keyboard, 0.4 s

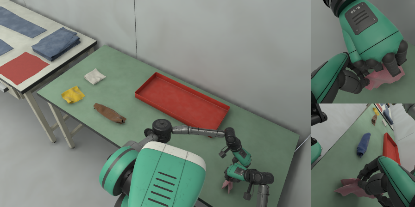R 407 1139 489, 9 99 12, -79 -1 62, 0, tips 15 40 124, 23 54 125, 6 52 125, -10 43 56, -22 42 51. L 459 1140 551, 2 100 1, -78 1 62, 0, tips 16 -35 124, 24 -50 125, 6 -48 125, -10 -43 56, -22 -42 51. Base. Camera 1274, 2 76 65, 100 -3 0

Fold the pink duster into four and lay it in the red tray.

R> a4 r20 w3 L> a4 r21 w3
